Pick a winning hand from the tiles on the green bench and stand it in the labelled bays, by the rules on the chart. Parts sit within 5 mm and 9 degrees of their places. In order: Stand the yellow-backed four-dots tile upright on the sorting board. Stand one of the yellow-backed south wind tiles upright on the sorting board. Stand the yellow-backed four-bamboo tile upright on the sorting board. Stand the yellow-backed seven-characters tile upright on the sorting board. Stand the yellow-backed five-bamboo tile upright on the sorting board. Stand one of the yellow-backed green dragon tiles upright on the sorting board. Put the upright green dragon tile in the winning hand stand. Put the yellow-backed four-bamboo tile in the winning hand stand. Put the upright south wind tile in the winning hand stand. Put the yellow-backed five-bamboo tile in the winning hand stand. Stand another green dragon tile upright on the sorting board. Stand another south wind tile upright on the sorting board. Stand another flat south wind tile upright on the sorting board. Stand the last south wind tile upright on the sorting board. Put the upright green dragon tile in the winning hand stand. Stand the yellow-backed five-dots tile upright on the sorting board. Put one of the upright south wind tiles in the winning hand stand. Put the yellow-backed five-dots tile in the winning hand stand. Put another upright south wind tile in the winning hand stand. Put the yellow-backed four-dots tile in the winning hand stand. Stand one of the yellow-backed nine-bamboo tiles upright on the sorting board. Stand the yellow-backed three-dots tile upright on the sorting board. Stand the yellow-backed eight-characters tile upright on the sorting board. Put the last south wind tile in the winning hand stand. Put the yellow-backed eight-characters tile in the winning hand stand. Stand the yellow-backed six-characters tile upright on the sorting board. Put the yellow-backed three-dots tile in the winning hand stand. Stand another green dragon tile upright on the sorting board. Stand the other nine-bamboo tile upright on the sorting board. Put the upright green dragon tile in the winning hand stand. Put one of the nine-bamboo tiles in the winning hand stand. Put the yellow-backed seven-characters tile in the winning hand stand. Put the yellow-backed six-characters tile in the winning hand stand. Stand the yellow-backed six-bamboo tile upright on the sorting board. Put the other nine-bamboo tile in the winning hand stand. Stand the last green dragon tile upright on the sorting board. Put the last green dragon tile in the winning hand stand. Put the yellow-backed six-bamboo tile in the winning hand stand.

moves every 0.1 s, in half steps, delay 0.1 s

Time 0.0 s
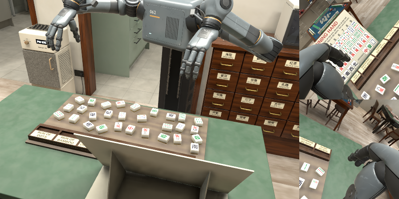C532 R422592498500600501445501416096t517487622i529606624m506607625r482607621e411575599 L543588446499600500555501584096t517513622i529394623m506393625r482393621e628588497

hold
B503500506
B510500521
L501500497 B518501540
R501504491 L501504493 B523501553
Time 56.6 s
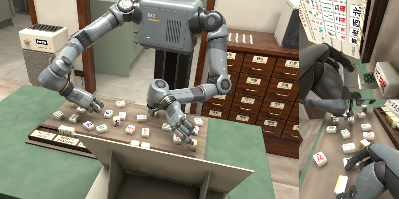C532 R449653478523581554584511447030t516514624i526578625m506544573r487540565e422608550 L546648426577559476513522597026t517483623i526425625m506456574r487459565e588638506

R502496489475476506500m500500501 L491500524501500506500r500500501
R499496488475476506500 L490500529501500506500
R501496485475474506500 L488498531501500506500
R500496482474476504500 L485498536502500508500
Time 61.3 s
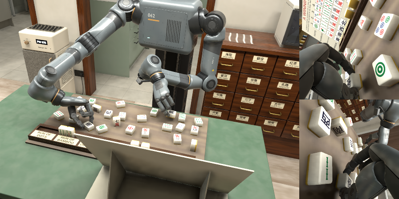C532 R446658453543582462581484557012t515526623i525564625m506544569r487540561e432607536 L529651471553583482508516598011t516473623i525434624m506456567r487459559e582649536

R504464501510520510500t503512497i499488496m500500497r500501497e471500527 L501470496505508511500m500500497r500499498
R504466501516524515500 L501488494503510516500
R504478501519526514500m500500497r500501498 L501498494506512517500
R506492501519528512500 L502500489508514519500m500499499r500499499
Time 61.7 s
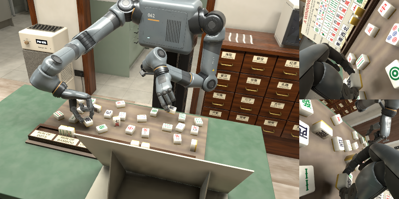C532 R446651453529589464590487542012t516525623i525564625m506544566r487541558e427607542 L529646470544588482513514598011t516473623i525434624m506456564r487458557e582649536

R504500501519528512500 L501500485509516523500
R504498501521528510500t503513497m500501499r500501499 L501498485510518527500
R505498503522528507500 L501498485512518526500e529498502
R505500505522528507500 L500498482514520526500e534496488
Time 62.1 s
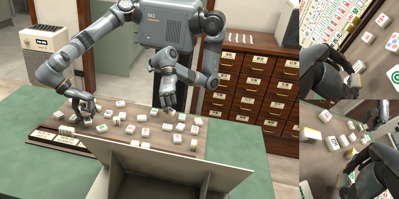C532 R446651453515596474598490520012t516525623i525564625m506544564r487542557e425607544 L528646467525596485523510597012t516473623i525434624m506455563r486457556e585649540

R505500503522528507500 L499500478514520526500e525498493
R503500503522528507500 L499500476516520525500e511500502
R503500505522528506500 L497500476518520525500e500500498
R504500507523528503500 L496500474518520525500e507496484
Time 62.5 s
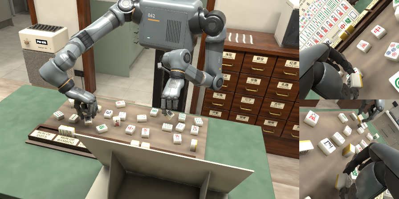C532 R447651455505599489600495497012t516525623i525564625m506545564r487542556e424607545 L527647462504600494537504593012t516473623i525434624m506455563r486457556e590648538

R504500507523526503500 L496500470518520525500e516494470
R504500507523526501500 L495500468519520522500e508494470
R502500508524528499500 L495500468519520522500e492496471
R500500508524528499500 L494502471521520522500
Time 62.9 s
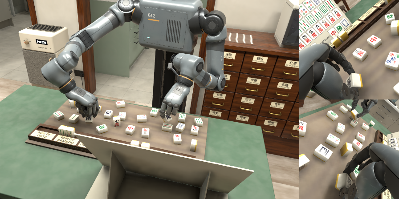C532 R448651457503600507597499475012t516525623i525564625m506545564r487542556e424606545 L526647456487599510551498586012t516473623i525434624m506455563r486457556e591647533

R502502510524528497500 L494502471523520520500
R502502510524528497500 L493502469523518520500
R502502510523526495500 L493502469525518519500
R500502510521526493500 L491502469524520517500
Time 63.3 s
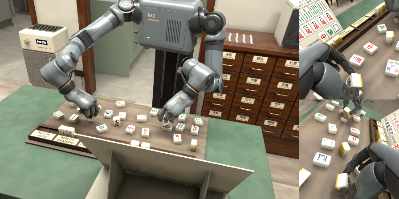C532 R448652460508597524589503455012t516525623i525564625m506545564r487542556e424606544 L524647450474592530563493577012t516473623i525434624m506455563r486457556e588646525

R500502510521528491500 L492502471524520517500
R498502509523528491500 L494504473524520515500
R498502509523528491500 L494504475523518513500
R500502508520528489500 L493502477523516511500
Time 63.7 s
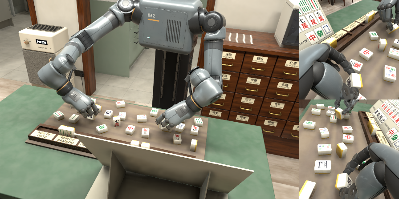C532 R448652462521590537578507438012t516525623i525564625m506545564r487542556e424607545 L522648445470581551576488564012t516473623i525434624m506455563r486457556e583642514

R498504509520528488500 L493502479523516509500e496474452
R498504509519526486500 L494502481520514508500e508470453
R497502507519526486500 L496502482518512506500e504472460
R497504507519528486500 L497502484516510507500e503474465
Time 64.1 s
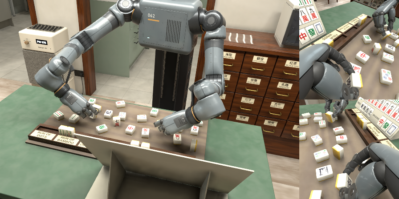C532 R449652464538581544564511424012t516525623i525564625m506545564r487542556e423609548 L520648441472569567584484552012t516473623i525434624m506455563r486457556e582636503

R497506507517528484500 L495506489513508505500e504476471
R497504507515528482500 L496512491511508504500e503480475
R495506507514528481500 L498518492509506502500
R495510505514526481500 L498522492507504503500
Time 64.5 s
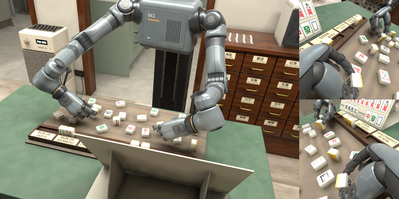C532 R449653466557569544548515414012t516525623i525564625m506545564r487542556e423611552 L519649439474560575588482544012t516473623i525434624m506455563r486457556e583631496

R497508503513522483500 L497520497
R499508504510518488500 L498514498502502500500
R498508502505510493500 L500512500
R500512502 L502510500
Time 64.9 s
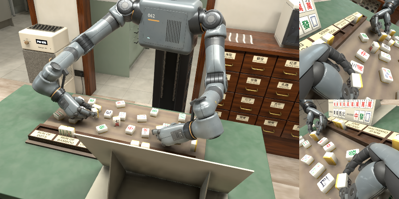C532 R448655466571559539536518408012t516525623i525564625m506545564r487542556e422614556 L519653438476558578589482542012t516473623i525434624m506455563r486457556e581629494

R502510500 L502512500
R500510500 L500510500
hold
hold
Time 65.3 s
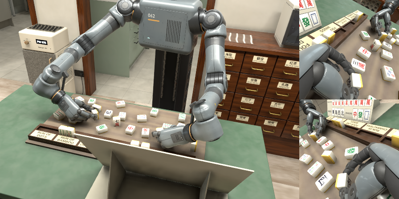C532 R448657466571558539536517408012t516525623i525564625m506545564r487542556e423615556 L519656438476558578589482542012t516473623i525434624m506455563r486457556e581629494

hold
R500502500t502506499i500494498 L500502500t502494499i500505499
Rt499500500i500499500 Lt499500500i500501500
Rt500499500i500501500 L500500500t500501500i500499500
Rt500499500i500502500 L500498500t500502500i500499500
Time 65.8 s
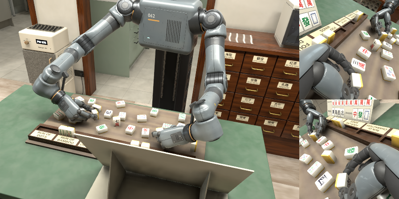C532 R448657466571558539536518408013t516525623i525565625m506545564r487542556e423615556 L519656438476558578589482542013t516474623i525434625m506455563r486457556e581629494

R500500500t500498500i500502500 Lt500502500i500498500
R500496502t500497500i500502500 L500496500t500503500i500497500
R500480502498504502500t500492500i501509500m500499504r500499504e487492515 L500482500496504501500t500503500i500497500
R504466501495508507500t501494500m500499507r500499505e479488525 L502466500489510498500t500503500i500497500m500501504r500501504
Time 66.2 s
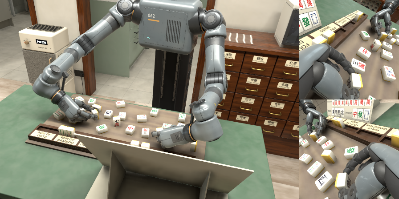C532 R448657466571558539536518408017t516522623i525567625m506545564r487542556e423615556 L519655438476558578589482542017t516476623i525431625m506455563r486457556e581629494

R523460503492512512500m500498507r500500506 L509456496483516496500t501502500m500500506r500501505e515482484
R548462504491516516500t500499500m500500506r500499506 L521458491477520497500t501502500i500498500m500499507r500501505e529474475
R574474502492520520500m500500505r500499505 L535472484475522497500m500500506r500501505e541466473
R593488502491522523500m500501503 L548488477475522497500m500501505r500501505e540466477
